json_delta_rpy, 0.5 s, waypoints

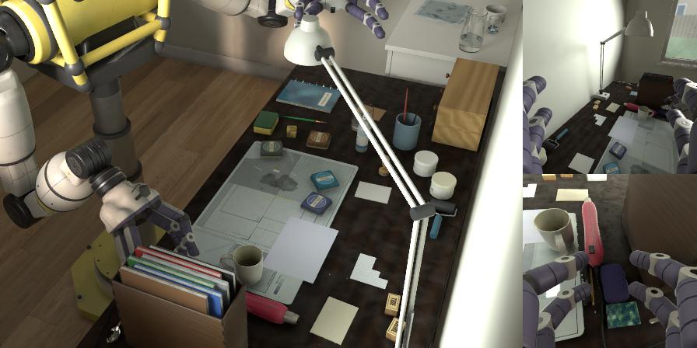R 650 -356 836, 79 -1 -62, 6 -99 9, 65, tips 29 -46 235, 29 45 235, -29 45 235, -29 -45 235. L 663 350 1210, 61 -79 -7, -79 -61 3, 202, tips 29 117 235, 29 -117 234, -29 -117 234, -29 117 234. Camera 1443 -1003 1953, -48 60 -64, 79 61 -1

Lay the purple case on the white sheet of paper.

{"right": {"position": {"x": 20.2, "y": -13.7, "z": -40.6}, "rotation": {"roll": 0.1, "pitch": -0.2, "yaw": 0.1}, "thumb": {"thumb_x": 0.0, "thumb_y": -0.2, "thumb_z": 0.1}, "index": {"index_x": 0.0, "index_y": 0.3, "index_z": 0.1}, "middle": {"middle_x": 0.0, "middle_y": 0.3, "middle_z": 0.1}, "ring": {"ring_x": 0.0, "ring_y": -0.3, "ring_z": 0.1}}, "left": {"position": {"x": 0.1, "y": -0.2, "z": 0.0}}}
